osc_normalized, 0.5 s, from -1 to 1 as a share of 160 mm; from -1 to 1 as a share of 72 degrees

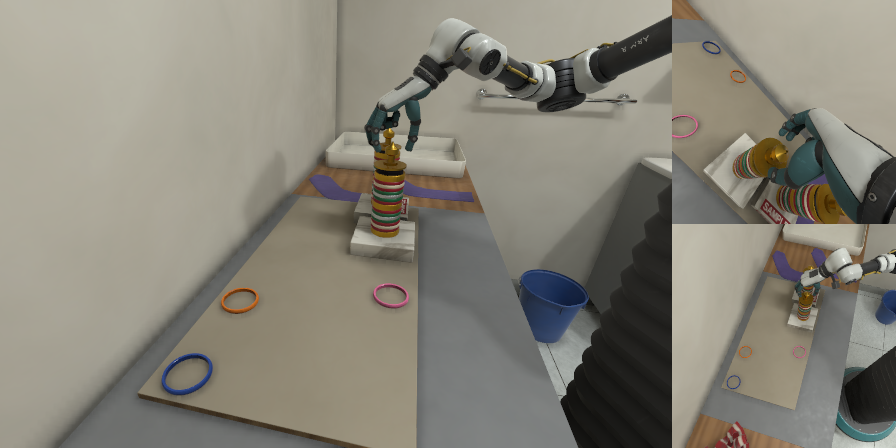R 453 -444 261, 0 0 -100, 99 -17 0, 53, tips 15 13 125, 24 81 126, 6 81 125, -10 40 62, -22 39 58. Base. Camera 733 240 438, -20 -87 -45, -98 21 2

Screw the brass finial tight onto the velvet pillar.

[-0.138, 0.454, 0.389, 0.000, 0.000, 0.000, -0.25, 0.000, 0.000, 0.000, 0.000, 0.000, 0.000, 0.000, 0.000, 0.000, 0.002, -0.002, 0.024, 0.005, -0.001, 0.009, 0.000, 0.000, 0.000]
